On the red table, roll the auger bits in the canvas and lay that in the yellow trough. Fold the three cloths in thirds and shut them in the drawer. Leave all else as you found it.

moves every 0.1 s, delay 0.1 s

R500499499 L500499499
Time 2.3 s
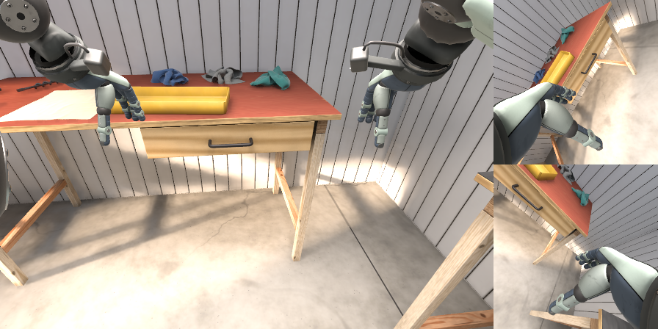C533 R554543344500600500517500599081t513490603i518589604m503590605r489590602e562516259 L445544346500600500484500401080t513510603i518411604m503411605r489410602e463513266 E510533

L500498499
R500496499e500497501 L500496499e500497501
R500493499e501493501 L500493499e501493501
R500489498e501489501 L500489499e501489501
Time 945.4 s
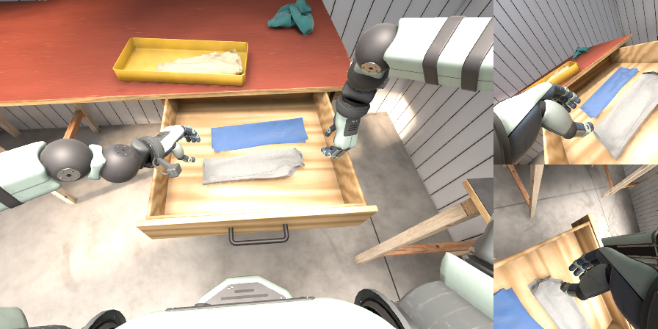C558 R553621342476588542520547414024t513521605i518557606m503558605r489558602e585534296 L466623338541589519488525404040t513487604i518434605m503434606r489434602e382573271 E496558

R500496500500496500500t500499500i500502500m500501500r500501500 L499498499
R499493501500491499500t500496500i500504500m500504500r500504500 L497496498
R499490502500486498500 L495494498501501499500
R499488503500483497500 L493493498501501498500
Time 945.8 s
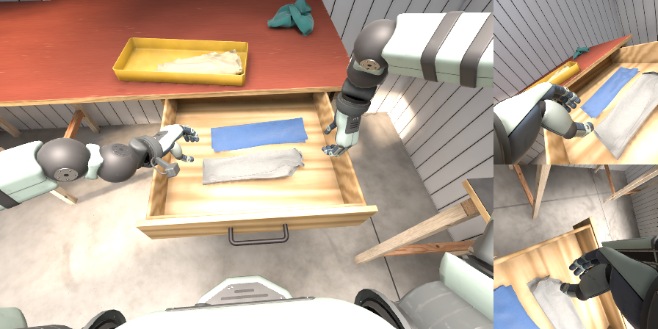C558 R553618343473588539530546417030t512518605i518560606m503560605r489561602e582532296 L464622338541589519488526404040t513487604i518434605m503434606r489434602e382572269 E496558

R498486503500481497500 L492493498501501498500
R499486503500481497500 L493493498
R499486503500481498500 L494493498501501499500
R499487503500481498500 L494492498501501498500
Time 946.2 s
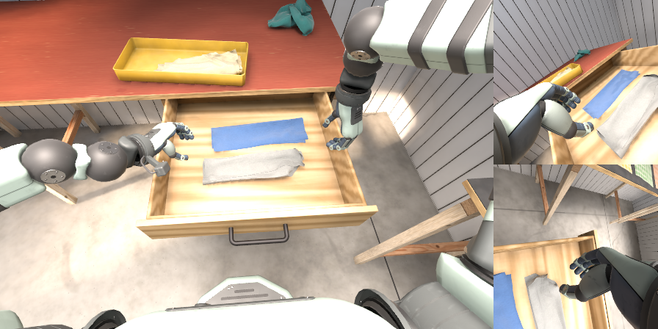C558 R552613344467589531553545428032t512517605i518561606m503561605r489562602e575527295 L462619337543588519487527405040t513487604i518434605m503434606r489434602e380572265 E496558

R499487503499481497500 L493492498501501498500
R499487503500481497500 L493492498
R499487503500481497500 L493493498500501499500
R499488503500481497500 L494493498501501498500
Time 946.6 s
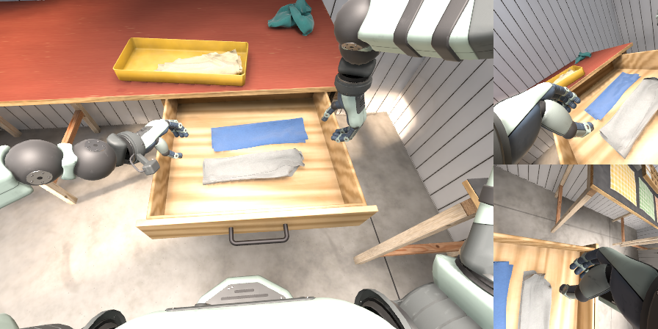C558 R552607346463591520572542445032t512517605i518561606m503561605r489562602e567523294 L459616337546587519487528405040t513487604i518434605m503434606r489434602e378572261 E496558

R499489502500481497500 L494493499501501498500
R499489502501481496500 L493493498
R499489502502482496500 L493492498500501499500
R500490502502482496500 L494492498501501499500
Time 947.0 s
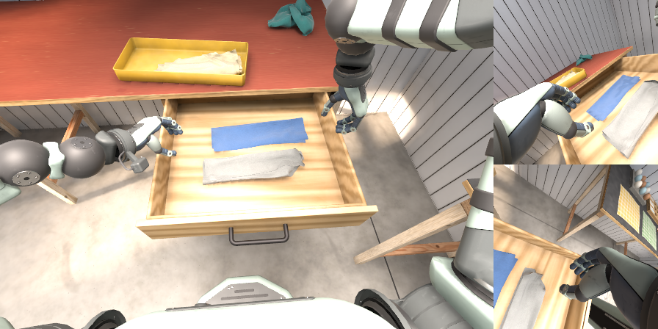C558 R551603347464592511586538467032t512517605i518561606m503561605r489562602e561519292 L456613336548586519486529405040t513487604i518434605m503434606r489434602e376571257 E496558

R500491502502481496500 L494492498501501498500
R500492502502481496500 L494492498501501498500
R499492502502482496500 L494492498
R500492502502482495500 L494492498501502499500
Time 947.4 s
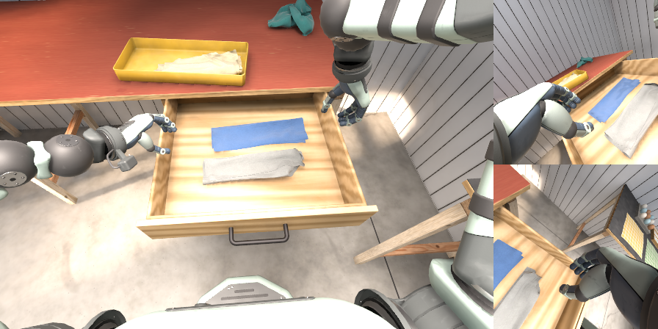C558 R551600348467594504594533493032t512517605i518561606m503561605r489562602e558516289 L453610336550584520486531406040t513487604i518434605m503434606r489434602e375571254 E496558

R500492502503482495500 L494493498
R500493501503481496500 L494493498501501498500
R500494500504482496500 L494492498
R500495500504482495500 L494492498500501499500
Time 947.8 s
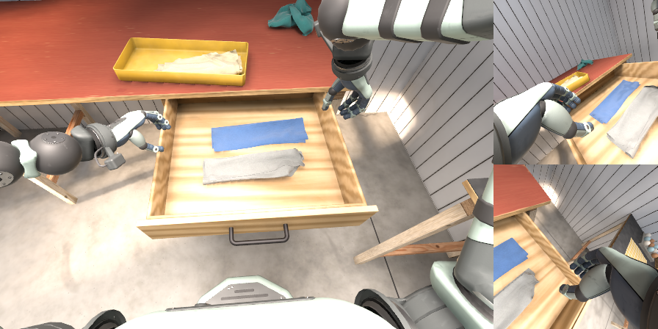C558 R551597349473596500594527519032t512517605i518561606m503561605r489562602e556513285 L450608335552583520485532407040t513487604i518434605m503434606r489434602e375571250 E496558

R500495501504482495500 L494492498500501499500
R501495501504482495500 L493493499501501498500
R501495501505482495500 L494493499501501498500
R500496500506482496500 L494493498
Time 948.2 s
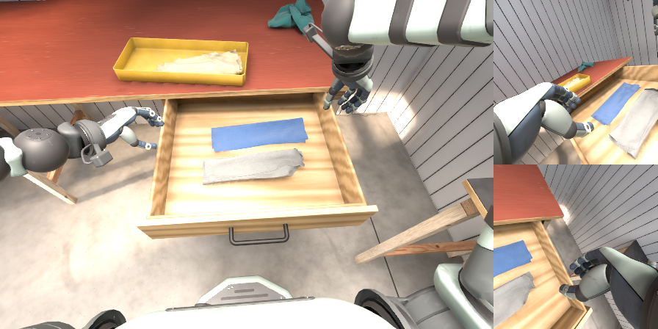C558 R551595349480598500588518545032t512517605i518561606m503561605r489562602e557510281 L447605335555581520484533407040t513487604i518434605m503434606r489434602e374571247 E496558

R500496500506483496500 L494492498501501499500
R501496500506483496500 L494492498501502499500
R501496500506483496500 L494492498
R500497500507482496500 L494493498500501498500
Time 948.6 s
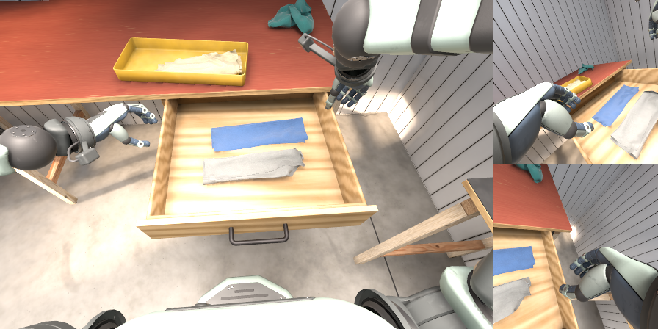C558 R550594350486599504574508567032t512517605i518561606m503561605r489562602e560508276 L444602335556581519483534408040t513487604i518434605m503434606r489434602e373571245 E496558

R501498500507483496500 L494493498501501498500
R501498500508483496500 L494493498501501498500
R501498500508483497500 L494492498
R501498500509483497500 L494492498500501499500
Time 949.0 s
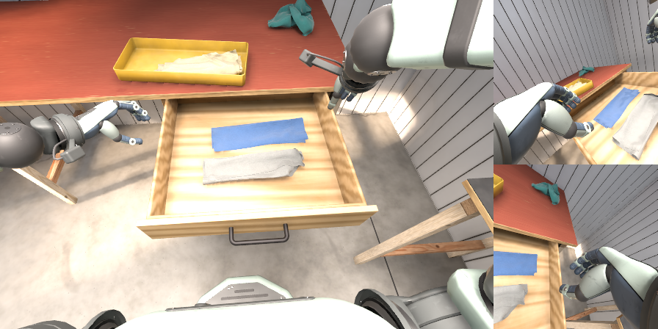C558 R550593351489599512555496583032t512517605i518561606m503561605r489562602e564507273 L441599334558579519482535408040t513487604i518434605m503434606r489434602e373571242 E496558

R501499500509484497500 L494492498501501499500
R501500500509484497500 L494492498501501498500
R501500500510484498500 L494493498
R502500500510484498500 L494493499501501499500
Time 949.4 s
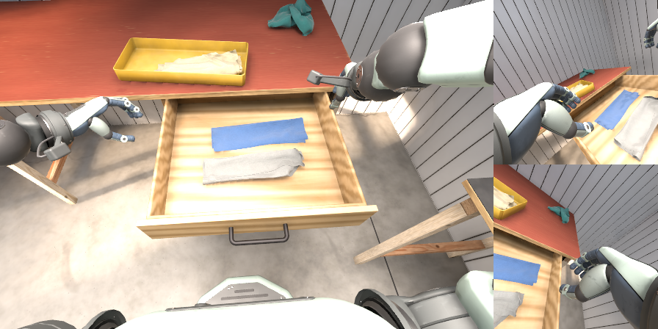C558 R550593352489597523534482592032t512517605i518561606m503561605r489562602e572507270 L439596334560577519482537409040t513487604i518434605m503434606r489434602e373571240 E496558

R503499500509485498500 L495493499501501499500
R502499500508486498500 L495493499500501499500
R501500500506489499500 L497495498500501499500
R501500500504493499500 L498496498
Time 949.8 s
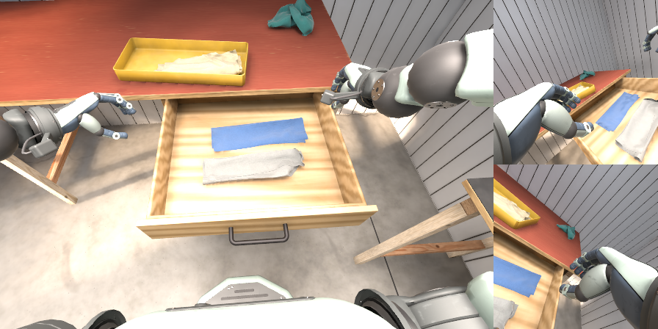C558 R550593353486594532514470594032t512517605i518561606m503561605r489562602e582510269 L436594334562576519481537409040t513487604i518434605m503434606r489434602e373571239 E496558

R501500499502496499500e510506500 L499498499
R501499499501499500500
hold
hold
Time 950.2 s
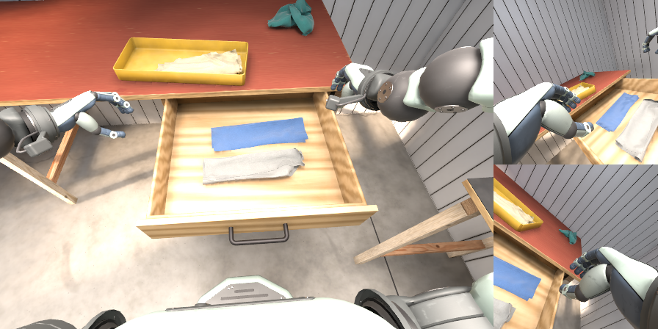C558 R550593353486593533512469594032t512517605i518561606m503561605r489562602e585512268 L436593334562576519481537409040t513487604i518434605m503434606r489434602e373571239 E496558

R500500499
hold
hold
L501499498
hold
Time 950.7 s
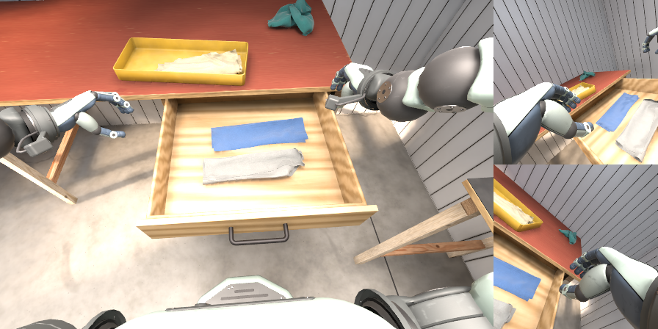C558 R550593353486593533512469594032t512517605i518561606m503561605r489562602e585512268 L436593334562576519481537409040t513487604i518434605m503434606r489434602e373571239 E496558

hold
hold
B500502500
B500508500
B500516500
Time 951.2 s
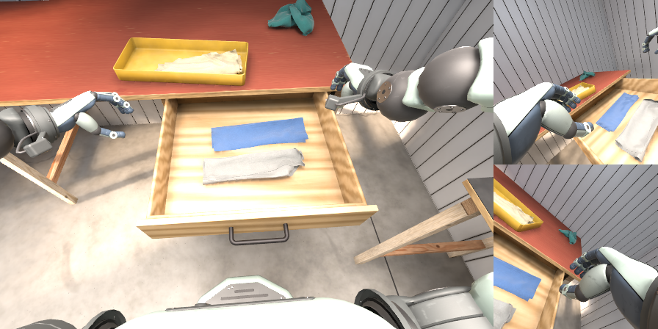C558 R550593353486593533512469594032t512517605i518561606m503561605r489562602e584512268 L436593334562576519481537409040t513487604i518434605m503434606r489434602e372571238 E496558

B500525499
B500533499
B501541499
L498500499 B501548499
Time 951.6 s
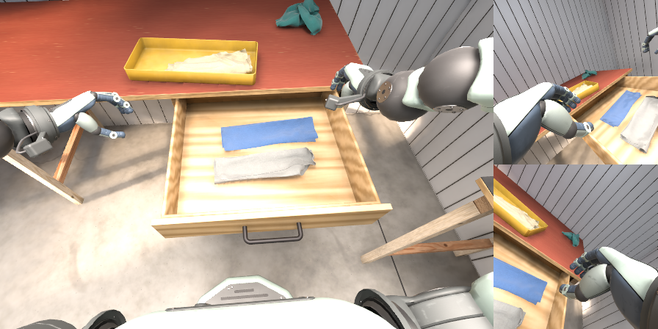C558 R550593353486593533512469594032t512517605i518561606m503561605r489562602e584512268 L436593334562576519481537409040t513487604i518434605m503434606r489434602e372571238 E496558

B501554499
B500559499
B500563498
B501566498
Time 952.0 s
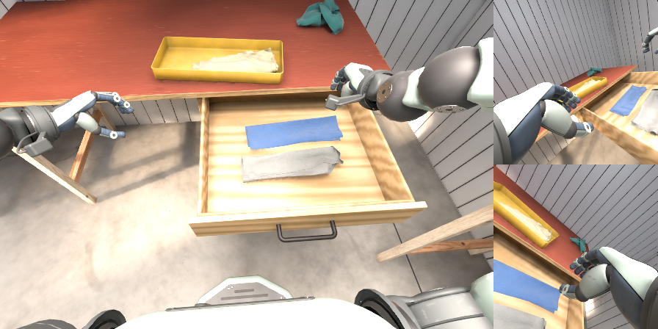C558 R550593353486593533512469594032t512517605i518561606m503561605r489562602e584512268 L436593334562576519481537409040t513487604i518434605m503434606r489434602e372571238 E496558

B501568498
B501568499
B500568499
B501567499
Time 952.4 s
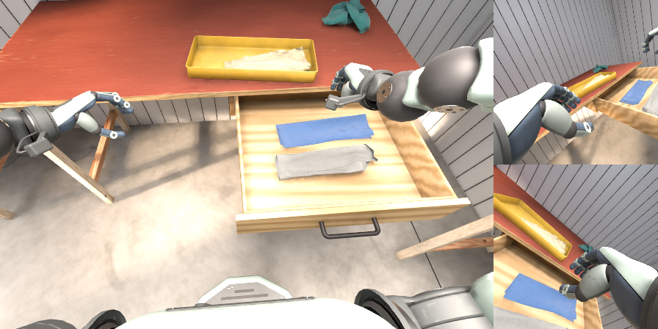C558 R550593353486593533512469594032t512517605i518561606m503561605r489562602e585512268 L436593334562576519481537409040t513487604i518434605m503434606r489434602e373571238 E496558

B501564498
B501560498
B500555498
B500549499
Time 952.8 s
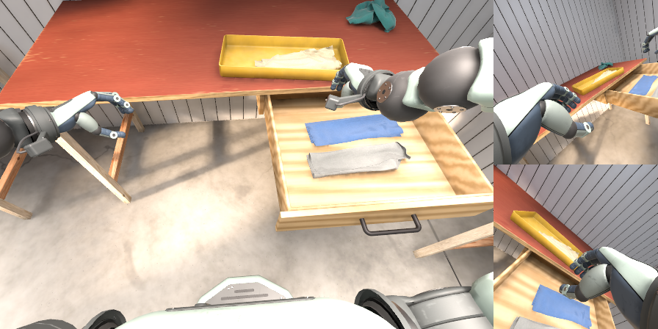C558 R551593353486594533512469594032t512517605i518561606m503561605r489562602e588512268 L436593334562576519481537409040t513487604i518434605m503434606r489434602e376571239 E496558

B500543499
B501536499
B501528499
B500520500
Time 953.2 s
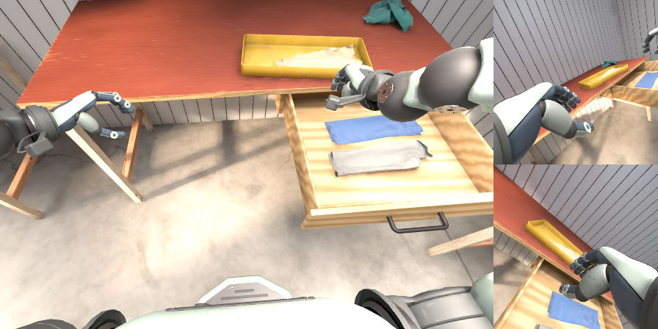C558 R551593353486593533512469594032t512517605i518561606m503561605r489562602e586512269 L436593334562576519481538409040t513487604i518434605m503434606r489434602e374571239 E496558

B500511500
hold
B505500500
B511500500
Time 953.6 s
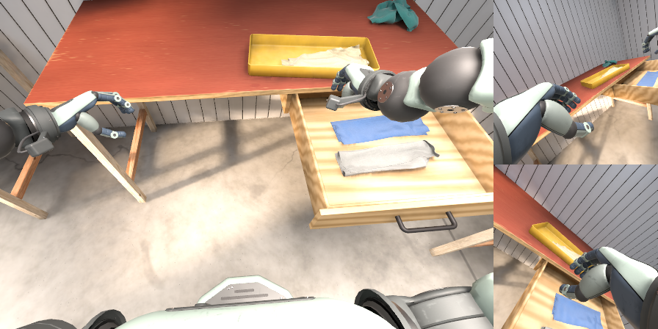C558 R551593353486593533512469594032t512517605i518561606m503561605r489562602e585512269 L436593334562576519481538409040t513487604i518434605m503434606r489434602e373571239 E496558

B517500500
B523500500
B529500501
B535500501
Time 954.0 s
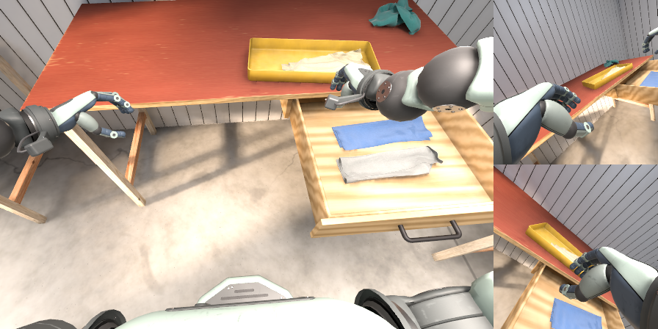C558 R550593353486593533512469594032t512517605i518561606m503561605r489562602e585512269 L436593334562576519481538409040t513487604i518434605m503434606r489434602e373571239 E496558

B540500501
B545500500
B548500500
B552500501
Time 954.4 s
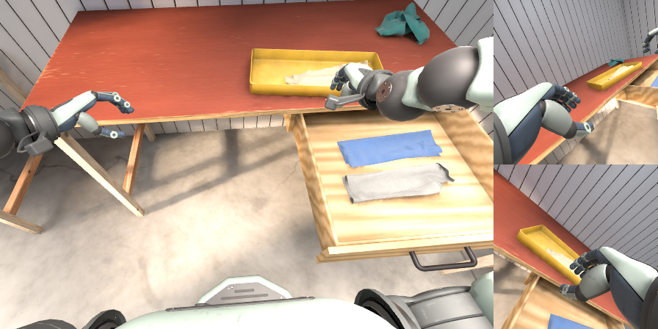C558 R550593353486593533512469594032t512517605i518561606m503561605r489562602e585512269 L436593334562576519481537409040t513487604i518434605m503434606r489434602e373571239 E496558

B557501501
B559500501
B562500501
B563500501
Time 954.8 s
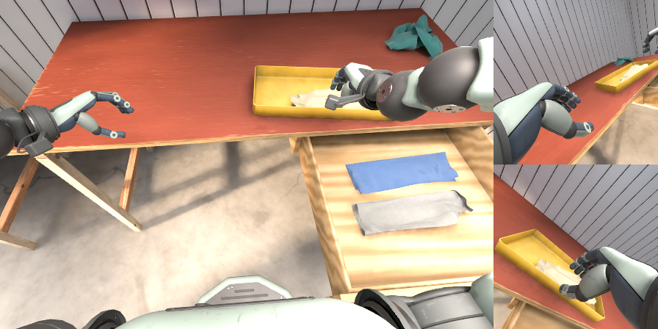C558 R550593353486593533512469594032t512517605i518561606m503561605r489562602e585512269 L436593334562576519481537409040t513487604i518434605m503434606r489434602e373571239 E496558

B564500501
B565500501
B566500501
B565500501
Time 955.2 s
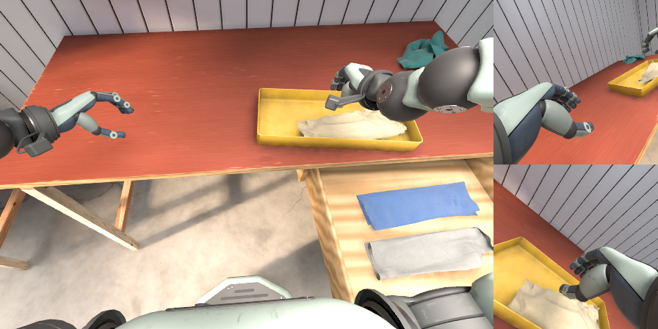C558 R550593353486593533512469594032t512517605i518561606m503561605r489562602e585512269 L436593334562576519481538409040t513487604i518434605m503434606r489434602e373571239 E496558

B563500501
B562500501
B559500501
B557500501
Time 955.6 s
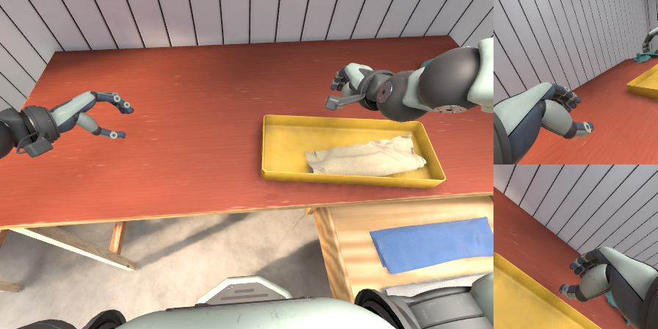C558 R550593352486593533512469594032t512517605i518561606m503561605r489562602e585512268 L436593333562576519481537409040t513487604i518434605m503434606r489434602e373571238 E496558

B552500501
B549500501
B545500501
B540500500
